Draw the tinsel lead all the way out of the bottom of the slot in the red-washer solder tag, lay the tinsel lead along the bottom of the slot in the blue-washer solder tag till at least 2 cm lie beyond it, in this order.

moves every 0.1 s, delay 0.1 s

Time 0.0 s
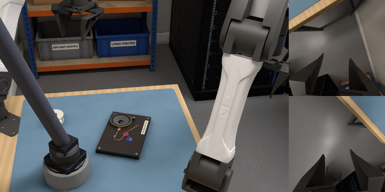C535 R570633451497600496414500551075 L443636528499600498414501551075

hold
L504500493
L510500481500501500500
L516500467500502500500
L522499456501503500500
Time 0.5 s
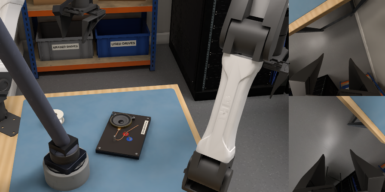C535 R570633451497600496414500551075 L446636521499600497415501552075

L526499450501503500500
L527500448501503500500
L527501448501503500500
L527501447501503500484
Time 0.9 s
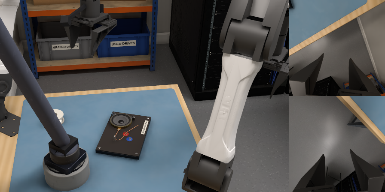C535 R570633451497600496414500551075 L456636502499600498417500556075

L527501447501504499500
L526502447501504500480
L525503447501503500500
L525503447501503500484
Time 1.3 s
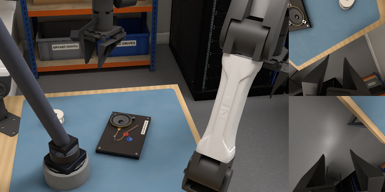C535 R570633451497600496414500551075 L467637482499600498420500560044

L526503447501503499500
L527502447501504500484
L528504447
L529506446501503500500
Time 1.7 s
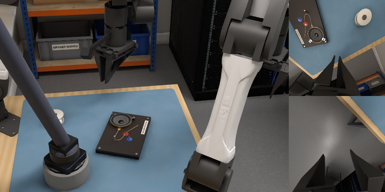C535 R570633451497600496414500551075 L477638461500600499422500563012

L526508449501503500500
L523508455501503500500
L519506465500503500500
L513505474
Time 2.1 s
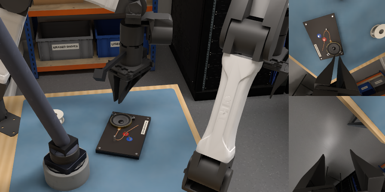C535 R570633451497600496414500551075 L486641445500600500425500566012

L508503483
hold
hold
hold
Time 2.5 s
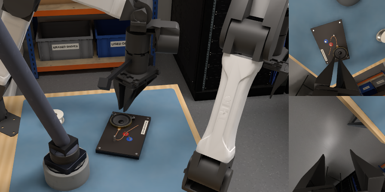C535 R570633451497600496414500551075 L488641440500600500425501566012

L508511494500497499500
L514520488501495497500
L513526488501493497500
L507525491500494498500
L503518496500496499500
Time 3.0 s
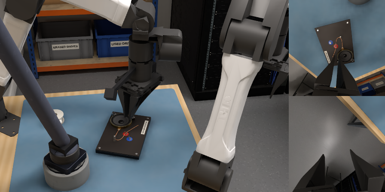C535 R570633451497600496414500551075 L492648437504600500421503562012

L501510498
L500505499
hold
hold
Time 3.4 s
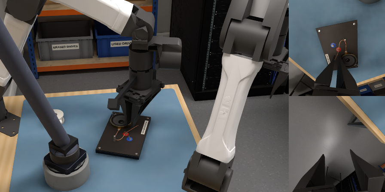C535 R570633451497600496414500551075 L493651436505600500420504560012

L499508500501503500500
L499513501501505500500
L499515502
L499512501500503501500
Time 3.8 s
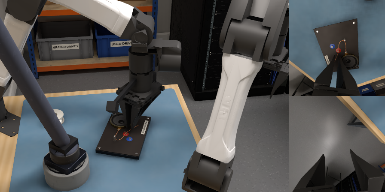C535 R570633451497600496414500551075 L493654437506600501422504563012

L499509499
L500507499500501500497
L500506501
L500505500500500500497
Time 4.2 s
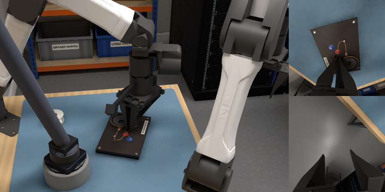C535 R570633451497600496414500551075 L492655437506600500423504564008

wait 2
L500504500
L500496501
L500489500500501500500
L501486499500504500500
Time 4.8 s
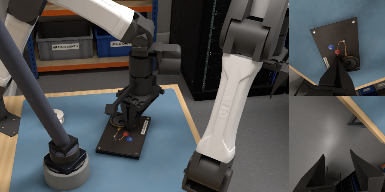C535 R570633451497600496414500551075 L492655437505600501423504564001

L503486499500508499500
L504487498500513499500
L504490494501517499500
L504493491501519500500
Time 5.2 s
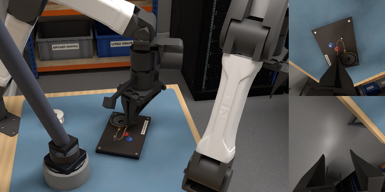C535 R570633451497600496414500551075 L493650437505600501431503573001

L504497489501520501500
L504500490501519501500
L504502490501519500500
L504504491501519500500
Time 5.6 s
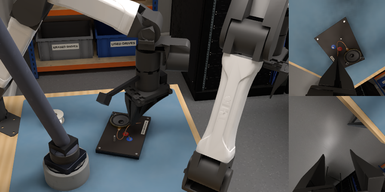C535 R570633451497600496414500551075 L494648433505600501451502587001

L504505491501519500500
L503507493501517501500
L502507495501514501500
L502506497500509500500
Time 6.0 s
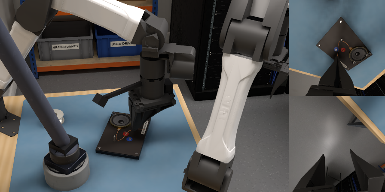C535 R570633451497600496414500551075 L495650430505600500473501596001

L501504498
L500504499500502500500
L499504499
hold
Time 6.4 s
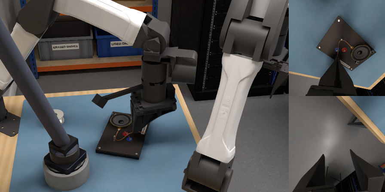C535 R570633451497600496414500551075 L496651429506600500478502598001

hold
L499501499
L499501498
L500501498
L500500498
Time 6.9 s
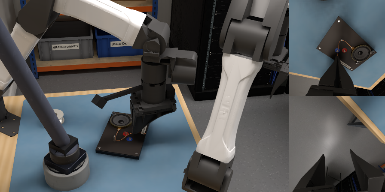C535 R570633451497600496414500551075 L496651429506600500479501598001

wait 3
L500502499
L499504499
L499506499
L499509500
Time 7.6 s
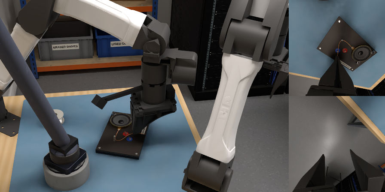C535 R570633451497600496414500551075 L496652429506600500479501598001

L500510500
L500510500
L500508500
hold
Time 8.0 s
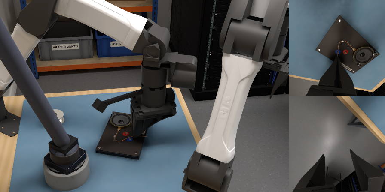C535 R570633451497600496414500551075 L496654429506600500479501598001

L500504500
hold
hold
hold
L500503500500500501511
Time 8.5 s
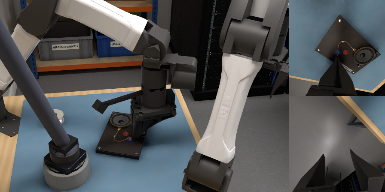C535 R570633451497600496414500551075 L496654429506600500479501598001

hold
hold
hold
L500498500
L500490500500500500500
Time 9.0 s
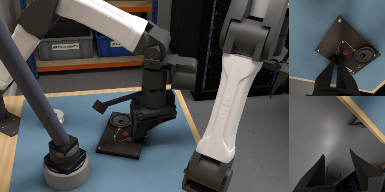C535 R570633451497600496414500551075 L496654429505600500479501598012

L500480501500500499540
L501470501499500498540
L501462501499499496540
L501459499499500494536
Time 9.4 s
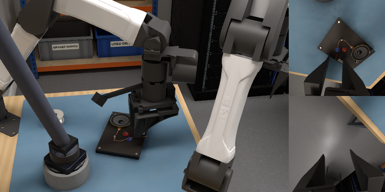C535 R570633451497600496414500551075 L496646429507600500478502598056

L500463500499500494500
L500471501499500495500
L499481499499500497500
hold
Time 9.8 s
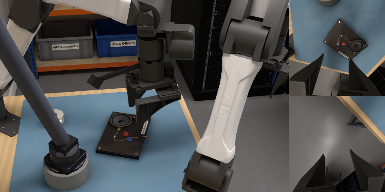C535 R570633451497600496414500551075 L496635429512599498478504598075

hold
hold
L500495500
hold
hold
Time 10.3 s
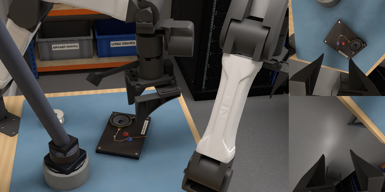C535 R570633451497600496414500551075 L496635429512599498478504598075

hold
hold
hold
hold
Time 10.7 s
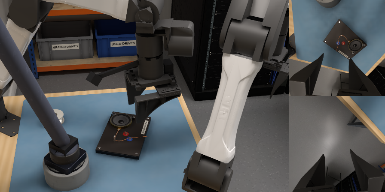C535 R570633451497600496414500551075 L496635429512599498479504598075

hold
hold
hold
hold
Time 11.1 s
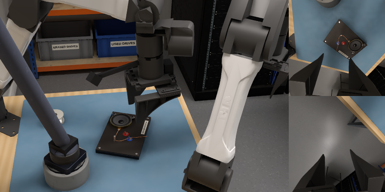C535 R570633451497600496414500551075 L496635429512599498479504598075

done
